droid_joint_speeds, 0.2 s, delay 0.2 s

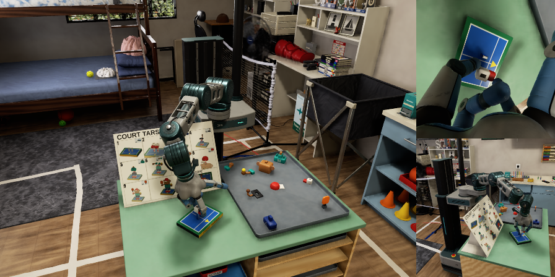R joints 14 25 69 48 -34 72 -19, 633 -264 81, -6 27 -96, 98 21 0, 37, tips 0 -25 164, 124 0 137, 0 32 162, 24 0 98. Torso joints 578. Base. Camera 1481 -499 839, -84 27 -47, 31 95 0

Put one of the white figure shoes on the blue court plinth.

[0.00, 0.00, 0.06, -0.03, 0.05, -0.02, -0.05, 0.86, 0.000, 0.000, 0.000, 0.000, 0.000, 0.000, 0.000, 0.000, 0.000, 0.000, 0.000, 0.000, 0.000, 0.000, 0.000, 0.00]
